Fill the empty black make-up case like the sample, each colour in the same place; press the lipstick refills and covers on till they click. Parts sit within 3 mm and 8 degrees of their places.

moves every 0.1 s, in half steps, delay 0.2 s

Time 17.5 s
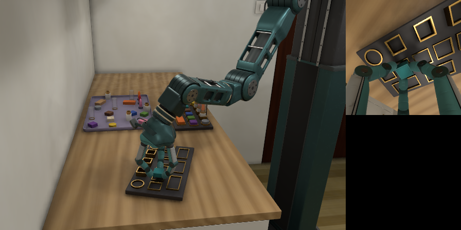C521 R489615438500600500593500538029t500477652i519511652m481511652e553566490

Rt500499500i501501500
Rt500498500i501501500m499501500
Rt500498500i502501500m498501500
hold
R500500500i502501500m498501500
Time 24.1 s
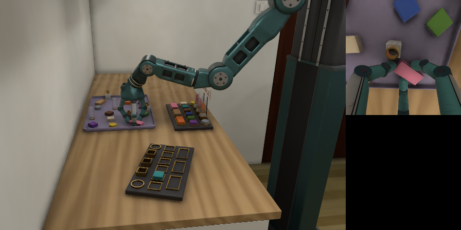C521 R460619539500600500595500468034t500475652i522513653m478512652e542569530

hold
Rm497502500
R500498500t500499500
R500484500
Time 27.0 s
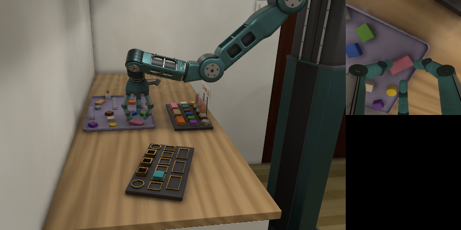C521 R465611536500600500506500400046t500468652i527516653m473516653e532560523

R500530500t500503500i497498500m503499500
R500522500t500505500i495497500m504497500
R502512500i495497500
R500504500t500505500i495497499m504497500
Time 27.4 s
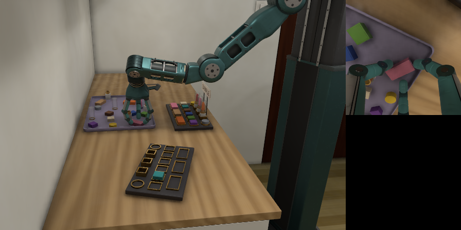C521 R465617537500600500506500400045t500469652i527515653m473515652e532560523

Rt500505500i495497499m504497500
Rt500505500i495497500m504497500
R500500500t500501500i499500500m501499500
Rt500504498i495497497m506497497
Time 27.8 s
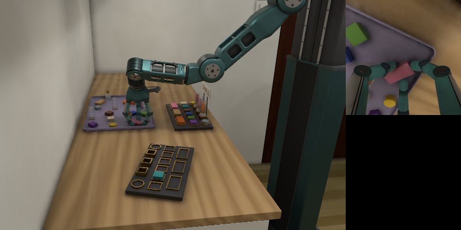C521 R465619537500600500506500400032t500476653i520512653m479512653e532560523

Rt500508496i489494494m511494494
R500498500t500511495i486492493m514492493
R500484500
R503466496498498500500i488493494
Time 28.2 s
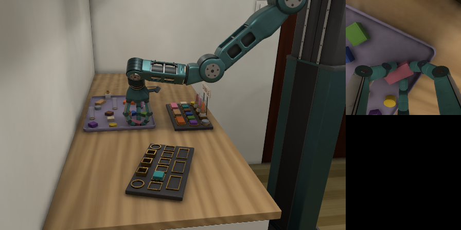C521 R465619537500600500506500400029t500477652i519511652m480512652e532560523

R509454475498488500500
R518454450500474500500
R527464422502460500500
R537480401500450498500
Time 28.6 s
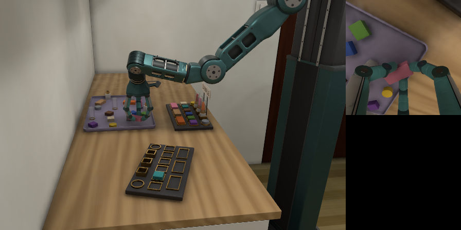C521 R466612533500600499512500401028t500477652i519511652m480512652e533561523

R539492393500446498500
R538496395500444500500
R536498395500444500500
R536500395498444500500
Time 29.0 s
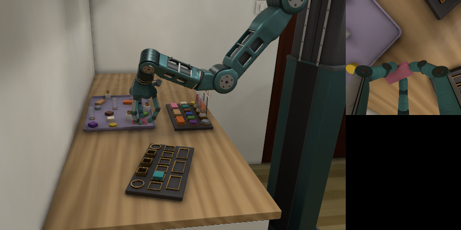C521 R473607513500600501547501412028t500477652i519511652m480512652e541567515

R536500397498446500500
R538500397498446500500
R536498397498444500500i491495496m513492494
R535500399500444500500
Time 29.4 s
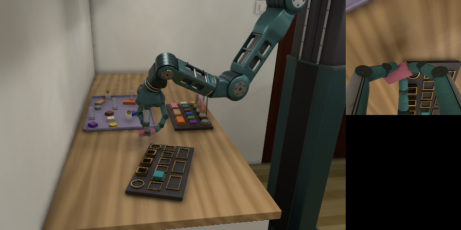C521 R482607488500600500582500442026t500477652i516509650m480512652e552572506

R537500399500446500500
R538500395498446500500
R538498395498444500500t500509497i494497498m511492495
R536498395498444500500t500507497i497498499m509493496
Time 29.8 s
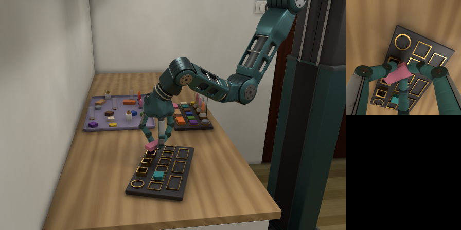C521 R489607469500600501597500475026t500477652i516509650m480511652e556573501

R536500397498448500500t500508497i496497498m510492495
R535502401498450500500t500509496i494496497m511491494
R530506416500458500500t500510496i493496497m513490494
R522512437500468500500m512490494
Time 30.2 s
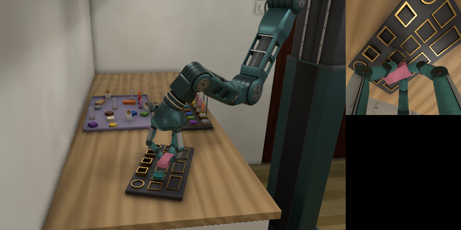C521 R497607446500600500599500515027t500477652i516509651m480512652e558571494

R513514464498482500500t500509497i495497498m510491495
R507516487t500510496i494496497m511490494
R500510498t500507497i497498499m508492496
Rm508492496
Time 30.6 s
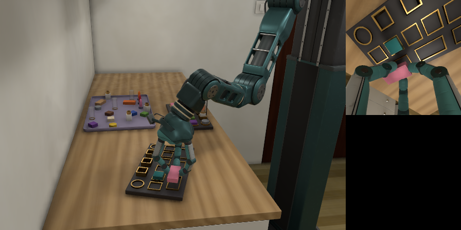C521 R501610434500600501594500534026t500477652i516509651m480511652e559569489

Ri498498499m508492496
Rm508492496
Rm508491495
R501502504500498500500m508491495
R500506508500496500500m508491495
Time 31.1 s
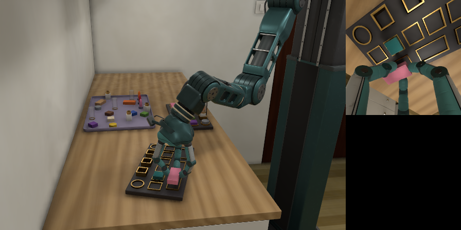C521 R501611434500600500594500534027t500477652i517510651m480511652e559569489

R499512506500496500500i498498499m508491496
R500516502t500508497m508491496
R500516500m508491495
R500514500t500506498i499499500m506493497
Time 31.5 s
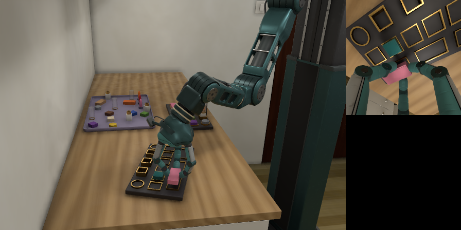C521 R501612435500600500593500536027t500477652i517510651m480511652e560570490

R500510500t500502499i499500500m502498499
R500506500t500499500i501500500m499500500
Rt500499500m499501500
Rt500498500i502501500m498501500
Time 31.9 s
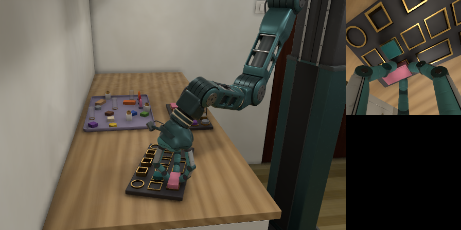C521 R501615435500600500593500536028t500477652i517510652m480512652e560570490

Rt500498500i503502500m498501500
Rt500496500i504502500m497502500
Rt500498500i505503500
R500496500t500498500
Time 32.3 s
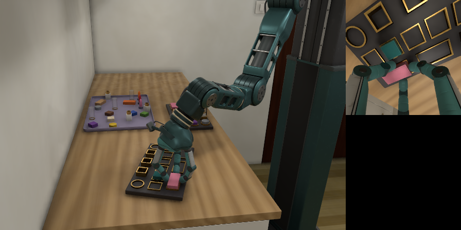C521 R501615435500600500593500536032t500474652i519511651m478513652e560570490

R500482502i503502501m499501500
R499468508500502500500t500497500i504502501m497502500
R490464533500512500500t500497500i504502501
R480466563500522500500
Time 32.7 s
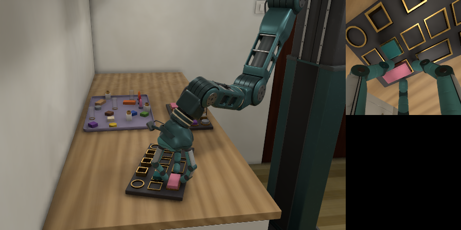C521 R501614435500600500593500536040t500471652i523514652m475514652e560570490

R470474594500530500500i502501500
R465480611500536500500
R463484619500540498500
R463488619502542498500
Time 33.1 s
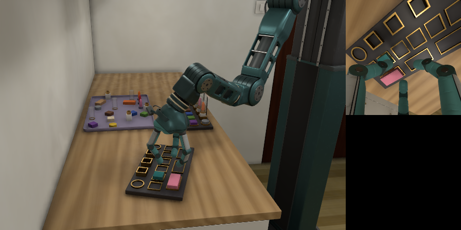C521 R497607448500600500597500523046t500468652i527516653m473516652e559572495

R463490619502544500500
R464488617502544500500
R464488617502542500500
R464488617502542500500
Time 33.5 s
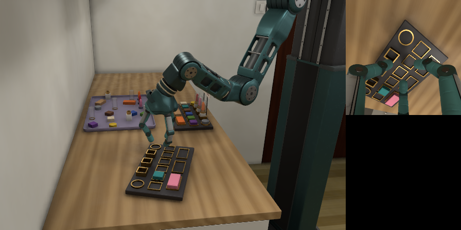C521 R489604473500600500600500492047t500468652i527516652m473516652e557574504

R463488619502544500500
R463486619500544500500
R463488619500544500500
R464488617502542500500
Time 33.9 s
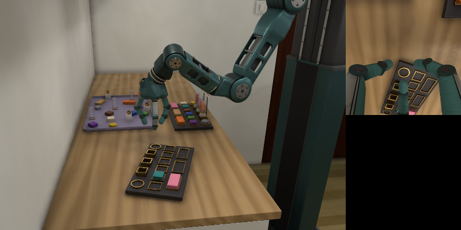C521 R481601502500600500590500457047t500468652i527516652m473516652e551574514

R464488613502542498500
R466490605502538500500
R471498588502532500500
R479506569502524500500
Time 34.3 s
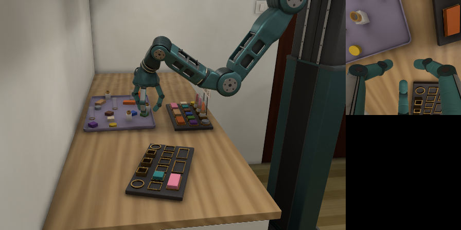C521 R474599524500600500575499434047t500468652i527516652m473516652e545571521

R489512539500512500500
R495514515500504500500
R500510502
hold
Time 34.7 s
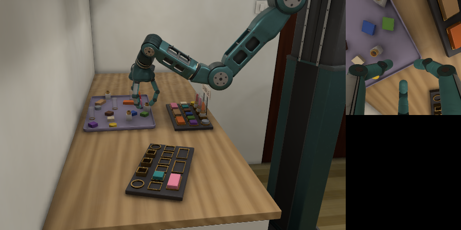C521 R469600539501600499562499421047t500468652i527516652m473516652e541568527

hold
hold
R500502500
R500510500e500512500
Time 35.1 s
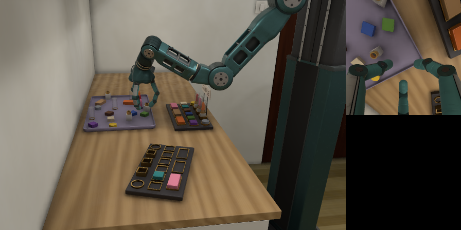C521 R469601539501600500562500421047t500468652i527516652m473516652e541568526

R500526500e500528500
R500540500e500540500
R500544500e502544500
R500538500e500542500
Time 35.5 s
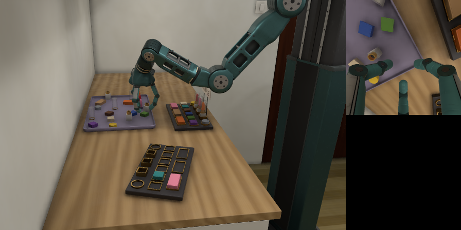C521 R469606539501600500562500421047t500468652i527516652m473516652e541573526

R500526500e500530500
hold
hold
hold
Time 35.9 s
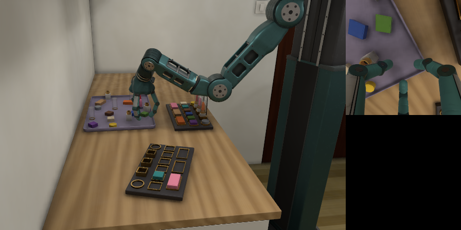C521 R469612539501600500562500421047t500468652i527516652m473516652e541579526

hold
R500518500500502500500
R500536500502502502500
R500538500
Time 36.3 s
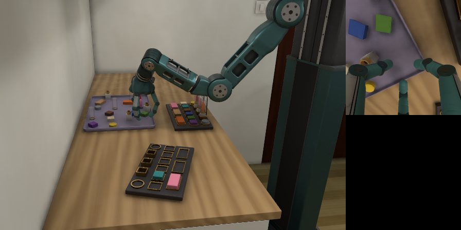C521 R469612539500600500562500421047t500468652i527516652m473516652e541579526

R502528500500500500500
R500514500
R500508498
R505504495
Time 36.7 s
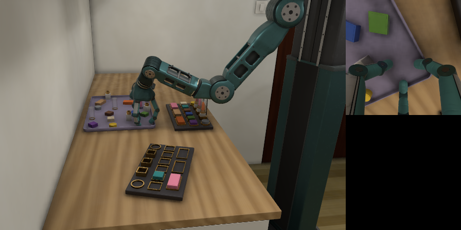C521 R469619539500600500561500421047t500468652i527516652m473516652e543581526

R512502492
R515502487i502501501m499501501
R516502481
R520502471i503502501m498501501
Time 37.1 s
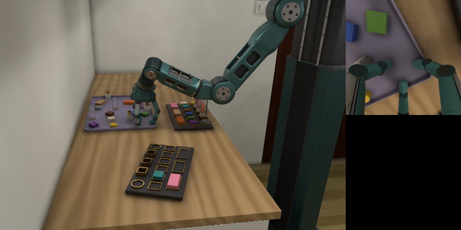C521 R471619538500600500561500421045t500468652i526515652m474515652e545582526

R525502464
R533502453m497502501
R539502446
R542502441i503502501
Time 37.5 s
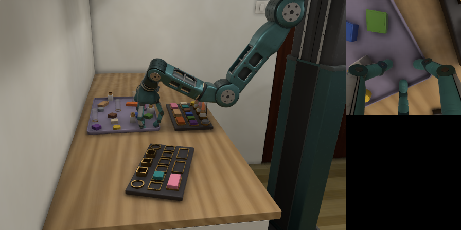C521 R476619530500600500561500421045t500468652i527515652m474515652e549584523

R542502439m496502501
R541502443i504502501
R539502446
R533502455m496503501
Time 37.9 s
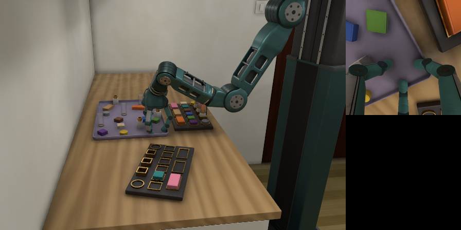C521 R483619520499600500561501421046t500468652i527516652m474515652e553587519

R525502464
R517502475m495503501
R511502484
R501500494i504502500
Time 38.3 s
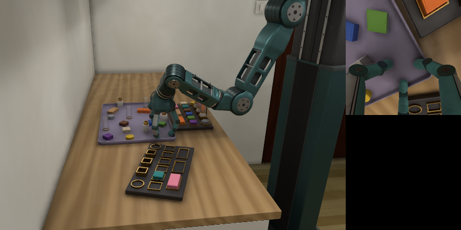C521 R490619511500600500561501421046t500468652i528516653m473515652e558588516

R493492503m495503501
R493470503
R496450501i499500500m499500500
R498460500i497499500m503498499
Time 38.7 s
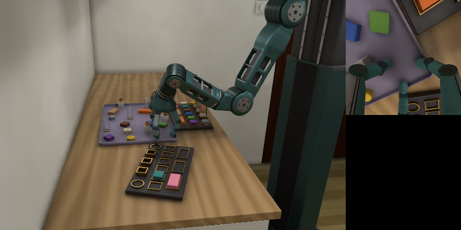C521 R490618511500600500561500421052t500468652i531518653m469518653e558588516

hold
hold
R500500500
R500496500t500502500i497499500m502499500
R498482500i497498499
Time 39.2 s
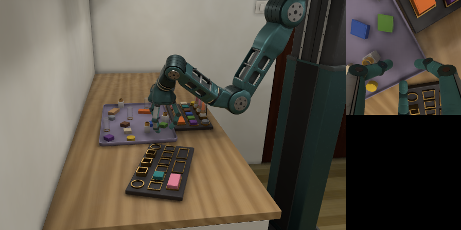C521 R489612511500600500561500421049t500468652i528516653m471516652e555587515

R493470503500504500500t500505499i493496498m507496498
R472470507500518500500t500501500i499499500m501500500
R447478512500532500500t500504499i495497499m505497499
R423490518500544500500t500499501i502501501m499501501
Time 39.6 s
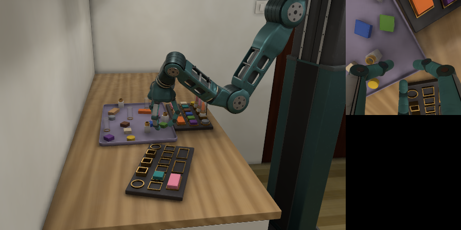C521 R489608511500600500560500420042t500471652i525514652m474515652e553586514

R412502522500552500500
R408508521500554500500
R413510520500552500500
R430514517500542500500
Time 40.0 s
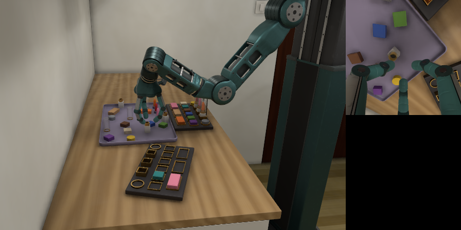C521 R474606514500600500534500406040t500472652i524514652m476514652e538575513

R447518512502532502500
R470520509502520502500
R487518504
R498512500500502500500
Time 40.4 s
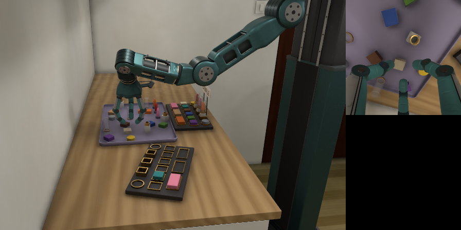C521 R459609518501600500502500400041t500471653i525515652m475514652e523559513

hold
hold
hold
R500514500
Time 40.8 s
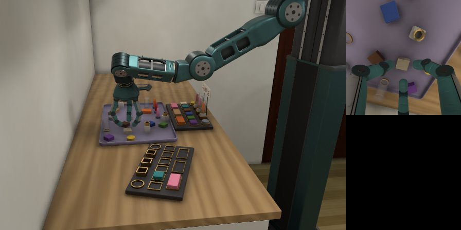C521 R457611518500600501498501400041t500471653i525515652m475514652e521556513

R500528500
R500534500
R500530500t500503500i498499500m502499500
R500520500t500506500i496498500m504498500
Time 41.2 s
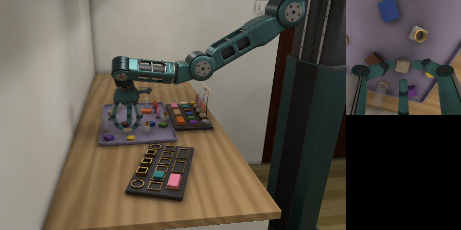C521 R457615518500600501498501400041t500471653i525515652m475514652e521556513

R500512500
Rt500506500i496498500m504498500
Rt500506500i496498500m504498500
Rt500501500i499499500m501500500
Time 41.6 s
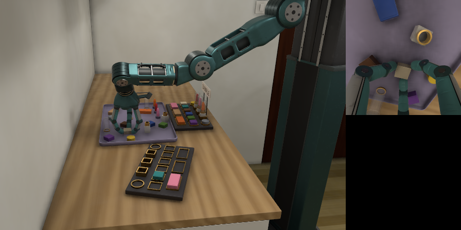C521 R457619518500600501498501400033t500477653i522513652m478513652e521556513

Rt500504497i494496497m506497497
Rt500508495i489493494m511494494
Rt500511495i486492493m514492493
R500498500
